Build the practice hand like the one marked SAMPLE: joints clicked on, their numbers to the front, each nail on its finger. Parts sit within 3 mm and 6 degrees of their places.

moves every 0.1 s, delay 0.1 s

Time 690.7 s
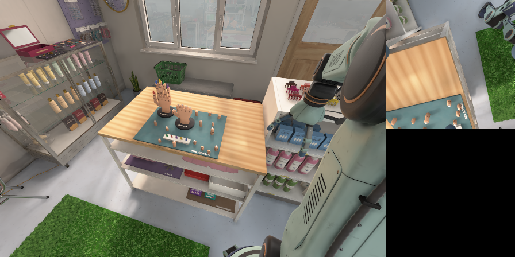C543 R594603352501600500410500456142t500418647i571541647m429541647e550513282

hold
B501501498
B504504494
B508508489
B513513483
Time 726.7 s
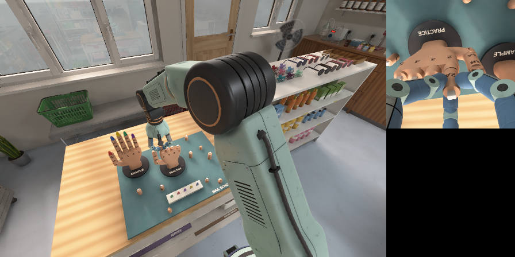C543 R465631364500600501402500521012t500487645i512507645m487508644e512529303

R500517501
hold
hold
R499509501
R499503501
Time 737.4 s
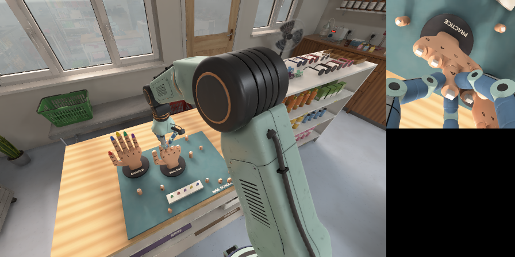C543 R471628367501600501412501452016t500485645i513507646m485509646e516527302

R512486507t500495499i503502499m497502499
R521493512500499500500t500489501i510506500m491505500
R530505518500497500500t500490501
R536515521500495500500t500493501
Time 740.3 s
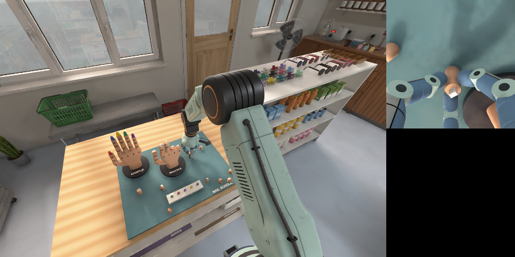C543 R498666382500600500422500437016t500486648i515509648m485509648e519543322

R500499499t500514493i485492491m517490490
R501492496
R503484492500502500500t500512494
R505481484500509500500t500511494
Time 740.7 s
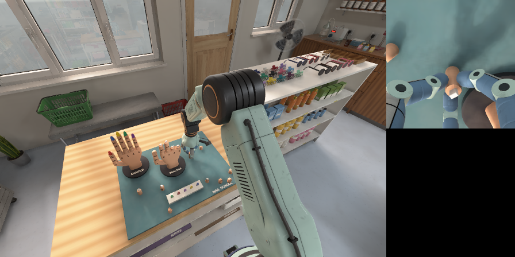C543 R498663381500600500422500438013t500489646i514509646m486508647e520541320

R506481478499519500500
R506483477499530500500
R505486480499538500500t500513493i483490490m518490489
R503487483499542500500t500514492i481489488m520488487
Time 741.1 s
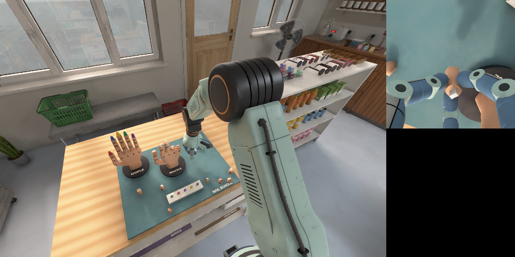C543 R501656372499600500405500468013t500489646i514508646m486508647e523532312

R502488485499542499500t500516491i479488487m522487486
R502489486499542499500
R502489486500543500500
R501488486500543500500
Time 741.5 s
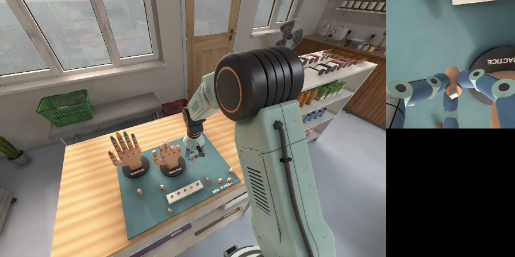C543 R502651366500600500405500531013t500489646i514508646m487508646e525527306

R500488486499543500500
R499488487499542500500
R499487488499543500500
R498486489500543500500
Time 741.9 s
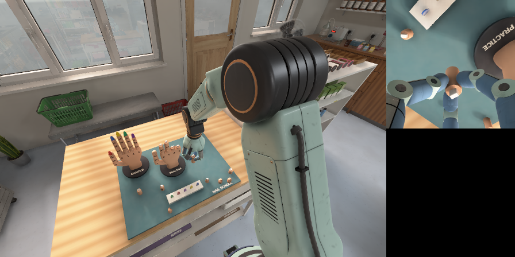C543 R501645360500600500442500582013t500489646i514508646m487508646e526523300

R496485490500543500500
R494485491499543500500
R494485493499543500500
R493485496499543500500
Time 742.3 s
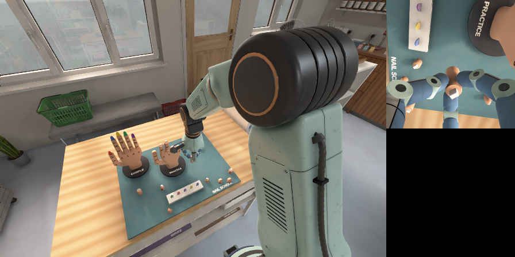C543 R499639355500600500503500600013t500489646i514508646m487508646e527520294

R491484498500543500500
R489485500500543500500
R488486502500543500500
R488487504499543500500
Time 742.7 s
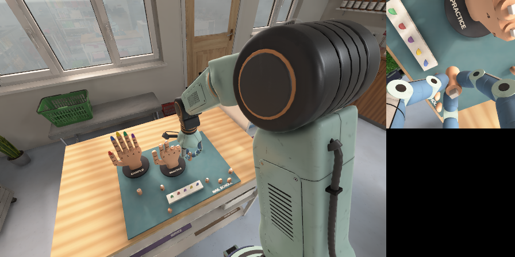C543 R495632355500600500563500577013t500489646i514508646m487508646e527518292

R488488505499542500500
R488489506500543500500
R487490508500543500500
R487490509500543500500
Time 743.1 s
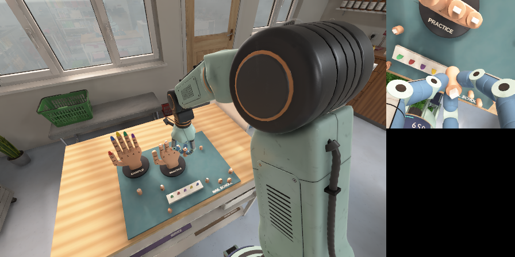C543 R490627357500600500597500524013t500489646i514508646m487508646e526519293

R486491511500542500500
R485491513500541500500
R483490516500539500500t500515492i479489487m522488486
R481491519500529500500
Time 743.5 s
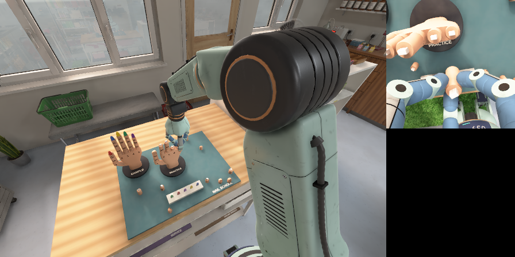C543 R484623362500600500593500462013t500489646i514508646m487508646e523522296

R480493519500518500500
R485498515500509500500
R491502509
R497503504
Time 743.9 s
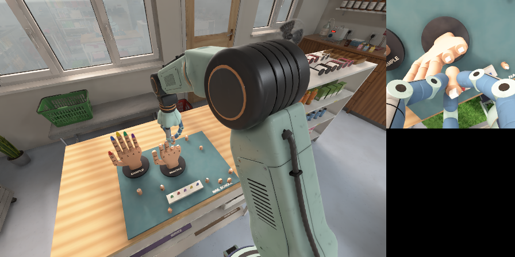C543 R477621369500600499581499441013t500489646i514508646m487508646e519526301

hold
hold
R500500500
R500501500
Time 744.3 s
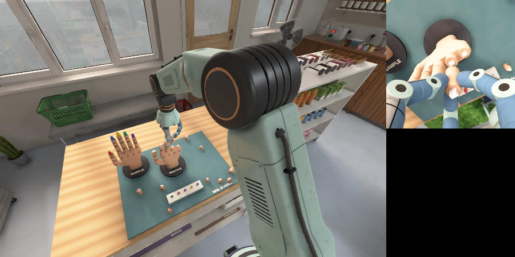C543 R476621370500600500581500441013t500489646i514508646m487508646e519526301

R499505500500499500500
R499510500
R500513500500499499500
R500513499
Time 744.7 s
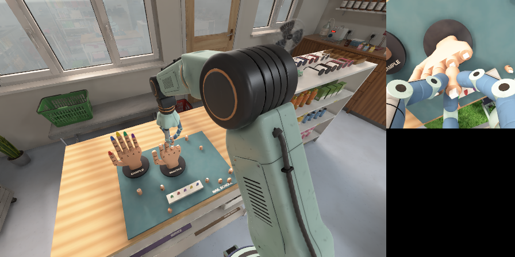C543 R476625370501600500582499442013t500489646i514508646m487508646e518527303

R500512500
R500510500
R500508500
R500507500
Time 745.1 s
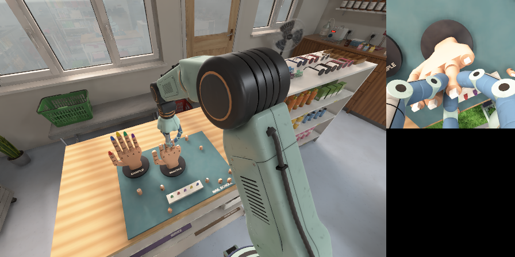C543 R476629370501600500582499443013t500489646i514508646m487508646e517528304

R500505500
hold
hold
R500506500t500523486i470484477m531483476
R501509500t500528481i465481469m537480467
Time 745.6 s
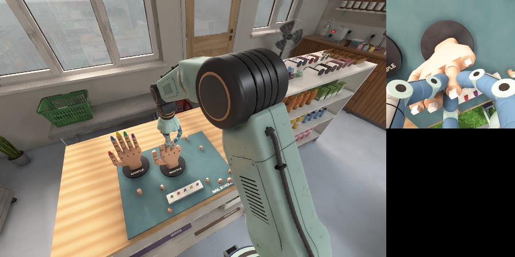C543 R476629370501600500582499443013t500489646i514508646m487508646e517529304

R501511500i464481469
R501514499t500529479i465480470m536479468
R500515499
R501516499
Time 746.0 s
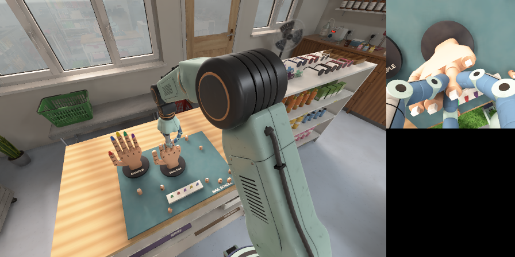C543 R476630371500600501582500443011t500490645i514508645m487507645e516529305

R501516499
hold
hold
R501510500
R501504499
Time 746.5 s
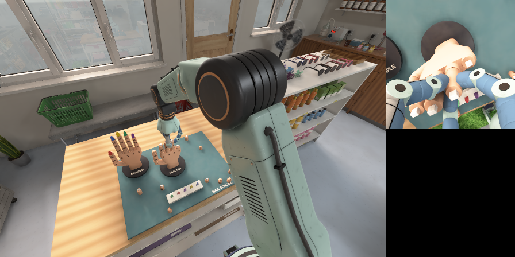C543 R476630371501600500582500443011t500490645i514508645m487507645e516529305

R501501499
R501499499
hold
R501499500
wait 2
R500500499t500516491i480489488m521489487
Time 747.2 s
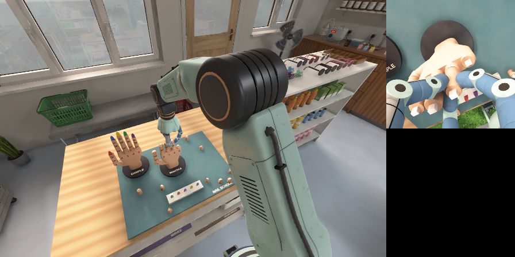C543 R476630370501600500582499443012t500489645i514508645m487507646e517529304

R500499499t500499500i499500500m501500500
R501492499t500498500i501501500m498501500
R500483498500499500500t500497500i503502500m497502500
R498474493500497500500t500489499i508505499m492505499
R496473487500494500500t500485500i511507500m490506500
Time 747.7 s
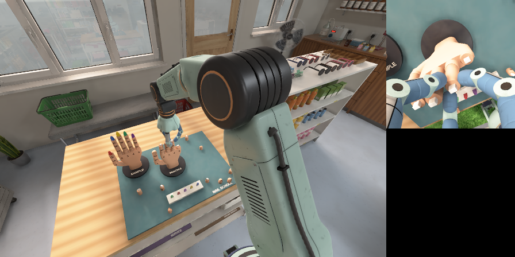C543 R476625369501600500583499444019t500485646i517509646m484508646e518526301

R493482479500489500500i507504501m492505501
R489493473499484500500t500495501m496503501
R485504469499476500500
R481513466500469501500
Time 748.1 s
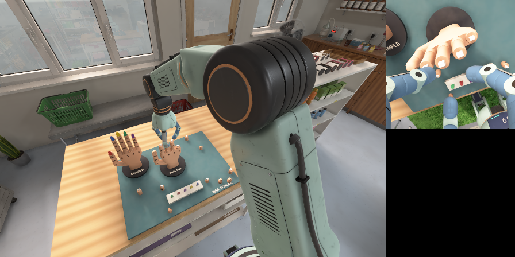C543 R472619360501600500592499461041t500472646i525514647m476514647e519522295

R477521465500465501500
R474526466499463500500
R472530470499461500500
R471532473500461501500
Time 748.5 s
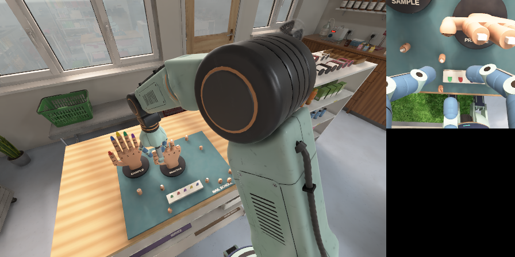C543 R462628345501600500599499514041t500472647i525514647m476514647e513523292

R471534475500461501500
R471534478500462501500
R471535482500467501500
R473534486500474501500
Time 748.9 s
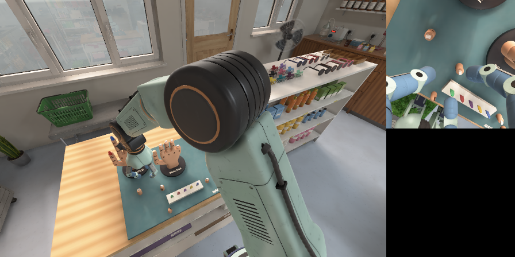C543 R449643335501600500575499566041t500472647i525514647m476514647e503529294

R479533490500483500500
R485529494500492500500
R491521497
R497514499
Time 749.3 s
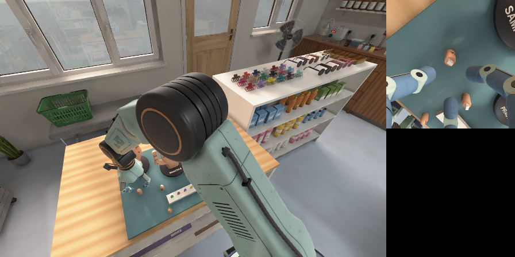C543 R440656331501600500559499581041t500472647i525514647m476514647e494537296

R500506500
hold
R500500500
hold
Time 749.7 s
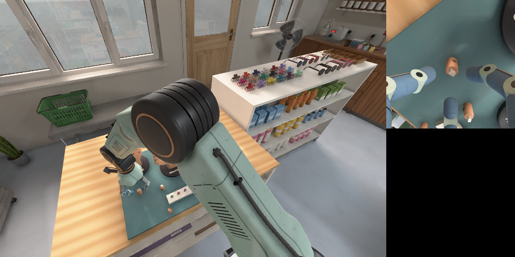C543 R440659331501600500559499580041t500472647i525514647m476514647e494537297

R500502500500501500500t500505500i495498500m504497500
R500508501500506500500
R499515502500511500500t500505500i495497500m504497500
R499518502500510500500t500505500i495497500m505498500
R499518501500506501500t500505500i495497500m505498500
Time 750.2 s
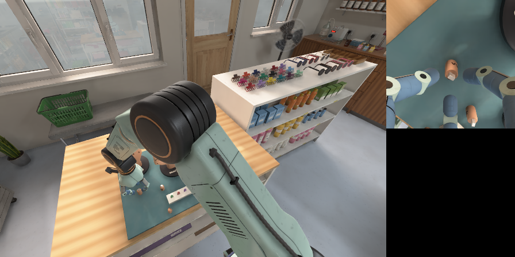C543 R439663332501600500567499574030t500478647i520512647m480511647e491541299

R500514500t500505500i495497500m505498500
R500509500t500505500i495497500m505497500
Rt500505500i495497500m505497500
Rt500505500i495497500m505497500
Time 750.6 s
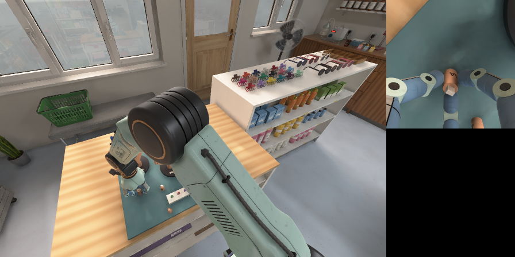C543 R439669332500600500570500572017t500484647i514508647m485509647e490543300

Rt500503499i496498498m504498498
Rt500509495i488493493m512493493
Rt500515491i481489487m519489487
Rt500517490i479488485m521488485
